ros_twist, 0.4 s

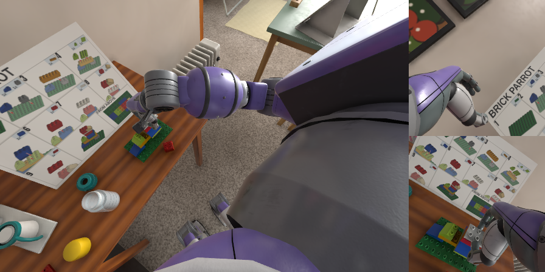R 432 -53 90, -2 7 -100, 97 26 0, 15, tips 18 26 107, 17 67 108, 6 45 63, -10 43 56. L 559 302 327, 55 12 -82, -83 8 -55, 50, tips 15 -14 124, 24 -79 125, 7 -79 125, -10 -40 66. Base. Head -40 66. Camera 122 -38 537, 31 -26 -91, -64 -77 0

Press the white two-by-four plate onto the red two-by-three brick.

right_twist: {linear: {x: 0.000, y: -0.001, z: 0.002}, angular: {x: 0.00, y: 0.00, z: 0.00}}
right_gripper: {position: 0.000}
right_thumb: {thumb_x: -0.001, thumb_y: -0.005, thumb_z: 0.002}
right_index: {index_x: 0.000, index_y: 0.003, index_z: 0.001}
right_middle: {middle_x: 0.000, middle_y: 0.000, middle_z: 0.000}
right_ring: {ring_x: 0.000, ring_y: 0.000, ring_z: 0.000}
left_twist: {linear: {x: 0.000, y: 0.000, z: 0.000}, angular: {x: 0.00, y: 0.00, z: 0.00}}
left_gripper: {position: 0.050}
left_thumb: {thumb_x: 0.000, thumb_y: 0.000, thumb_z: 0.000}
left_index: {index_x: 0.000, index_y: 0.000, index_z: 0.000}
left_middle: {middle_x: 0.000, middle_y: 0.000, middle_z: 0.000}
left_ring: {ring_x: 0.000, ring_y: 0.000, ring_z: 0.000}
cmd_vel: {linear: {x: 0.000, y: 0.000}, angular: {z: 0.000}}
head: {pan: 0.00, tilt: 0.00}
